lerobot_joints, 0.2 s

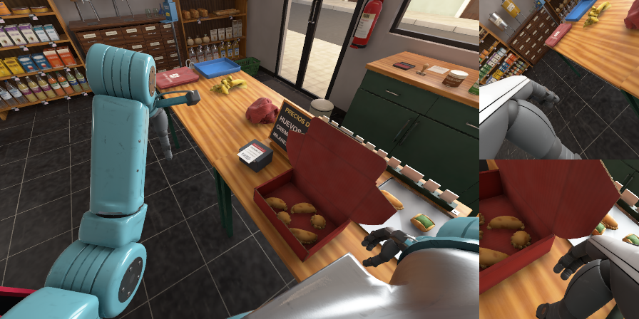R joints -58 7 47 136 45 -64 42, 118 -428 132, 12 43 -90, 50 -81 -32, 50, tips 15 14 124, 21 79 125, 4 79 125. L joints 52 -24 -25 90 -16 -111 25, 509 -26 382, 0 0 -100, -100 0 0, 96, tips 15 12 123, 21 -106 124, 4 -106 125. Torso joints 448. Base. Head -26 46. Camera 102 -34 687, 63 -30 -72, -43 -90 0
{"right_j1.pos": -57.7, "right_j2.pos": 7.1, "right_j3.pos": 47.3, "right_j4.pos": 135.5, "right_j5.pos": 45.0, "right_j6.pos": -63.9, "right_j7.pos": 41.8, "right_grip.pos": 52, "right_thumb_x.pos": 15.1, "right_thumb_y.pos": 14.0, "right_thumb_z.pos": 124.4, "right_index_x.pos": 21.2, "right_index_y.pos": 79.2, "right_index_z.pos": 124.9, "right_middle_x.pos": 4.2, "right_middle_y.pos": 79.1, "right_middle_z.pos": 125.1, "left_j1.pos": 51.8, "left_j2.pos": -23.5, "left_j3.pos": -25.2, "left_j4.pos": 90.1, "left_j5.pos": -16.2, "left_j6.pos": -111.4, "left_j7.pos": 24.8, "left_grip.pos": 100, "left_thumb_x.pos": 15.2, "left_thumb_y.pos": 12.0, "left_thumb_z.pos": 123.1, "left_index_x.pos": 21.2, "left_index_y.pos": -105.7, "left_index_z.pos": 124.2, "left_middle_x.pos": 4.1, "left_middle_y.pos": -106.2, "left_middle_z.pos": 125.3, "t1.pos": 448.4, "forward.pos": 0.0, "left.pos": 0.0, "turn_left.pos": 0.0, "pan.pos": -25.8, "tilt.pos": 45.8}

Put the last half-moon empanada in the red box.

{"right_j1.pos": -58.9, "right_j2.pos": 8.7, "right_j3.pos": 52.7, "right_j4.pos": 128.5, "right_j5.pos": 51.7, "right_j6.pos": -61.1, "right_j7.pos": 39.8, "right_grip.pos": 53, "right_thumb_x.pos": 15.1, "right_thumb_y.pos": 14.0, "right_thumb_z.pos": 124.4, "right_index_x.pos": 21.2, "right_index_y.pos": 79.4, "right_index_z.pos": 125.0, "right_middle_x.pos": 4.3, "right_middle_y.pos": 78.8, "right_middle_z.pos": 125.0, "left_j1.pos": 51.8, "left_j2.pos": -23.6, "left_j3.pos": -25.2, "left_j4.pos": 90.0, "left_j5.pos": -16.3, "left_j6.pos": -111.3, "left_j7.pos": 24.8, "left_grip.pos": 100, "left_thumb_x.pos": 15.2, "left_thumb_y.pos": 12.0, "left_thumb_z.pos": 123.1, "left_index_x.pos": 21.2, "left_index_y.pos": -105.7, "left_index_z.pos": 124.2, "left_middle_x.pos": 4.1, "left_middle_y.pos": -106.2, "left_middle_z.pos": 125.3, "t1.pos": 448.3, "forward.pos": -0.1, "left.pos": 0.0, "turn_left.pos": 0.0, "pan.pos": -25.8, "tilt.pos": 45.8}
